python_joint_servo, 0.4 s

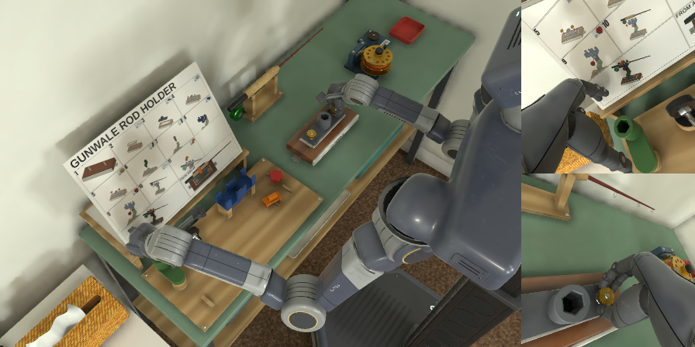R joints 46 18 -60 92 -14 -78 55, 505 -256 51, 0 0 -100, 78 -62 0, 21, tips 12 29 124, 25 63 125, 6 66 125, -10 43 56, -22 41 51. L joints 53 38 -29 74 33 -74 -24, 549 450 129, 0 -1 -100, -100 -1 0, 96, tips 16 12 123, 24 -106 124, 7 -106 125, -10 -40 66, -22 -39 60. Torso joints 663. Base. Camera 22 683 1252, 35 -42 -83, -77 -64 0
right.servo_j([0.805, 0.310, -1.046, 1.603, -0.251, -1.364, 0.952])
right.gripper.move(0.021)
right.move_thumb(0.012, 0.029, 0.124)
right.move_index(0.025, 0.063, 0.125)
right.move_middle(0.006, 0.066, 0.125)
right.move_ring(-0.010, 0.043, 0.056)
right.move_little(-0.022, 0.041, 0.051)
left.servo_j([0.932, 0.669, -0.498, 1.289, 0.582, -1.286, -0.418])
left.gripper.move(0.096)
left.move_thumb(0.016, 0.012, 0.123)
left.move_index(0.024, -0.106, 0.124)
left.move_middle(0.007, -0.106, 0.125)
left.move_ring(-0.010, -0.040, 0.066)
left.move_little(-0.022, -0.039, 0.060)
torso.move(0.663)
base.move(0.000, 0.000, 0.000)

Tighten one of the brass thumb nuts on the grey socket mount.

right.servo_j([0.800, 0.313, -1.045, 1.599, -0.251, -1.367, 0.958])
right.gripper.move(0.038)
right.move_thumb(0.014, 0.017, 0.124)
right.move_index(0.024, 0.075, 0.125)
right.move_middle(0.006, 0.076, 0.125)
right.move_ring(-0.010, 0.042, 0.058)
right.move_little(-0.021, 0.039, 0.054)
left.move_index(0.024, -0.106, 0.125)
left.move_middle(0.007, -0.107, 0.125)
left.move_ring(-0.010, -0.041, 0.065)
left.move_little(-0.021, -0.039, 0.059)
